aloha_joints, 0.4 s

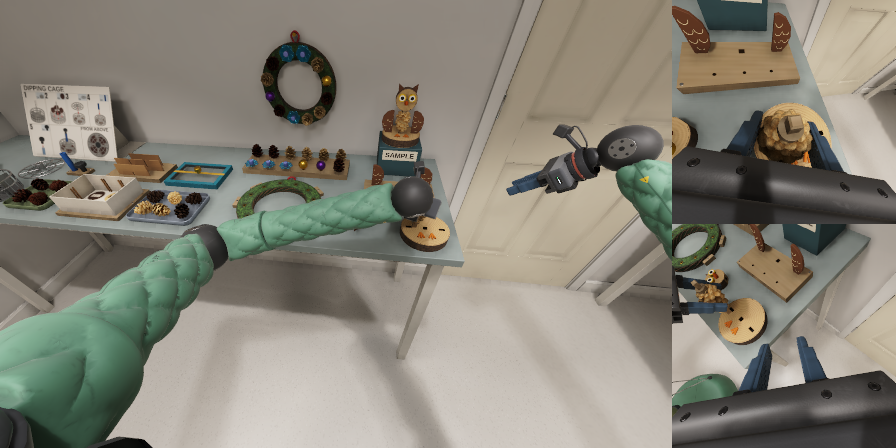R joints 36 54 -19 108 -97 79 -23, 788 -369 187, 39 55 -74, 82 -57 0, 34. L joints 59 20 -70 112 -158 82 58, 772 -138 104, 70 -26 -66, -35 -93 0, 55. Torso joints 641. Base. Camera 145 8 587, 73 11 -67, 15 -99 0
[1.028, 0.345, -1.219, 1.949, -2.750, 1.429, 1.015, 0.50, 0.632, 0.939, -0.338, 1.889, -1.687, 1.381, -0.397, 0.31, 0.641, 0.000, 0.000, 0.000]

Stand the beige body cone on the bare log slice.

[1.033, 0.299, -1.227, 1.902, -2.763, 1.427, 1.015, 0.36, 0.631, 0.939, -0.337, 1.889, -1.686, 1.381, -0.398, 0.31, 0.641, 0.000, 0.000, -0.001]
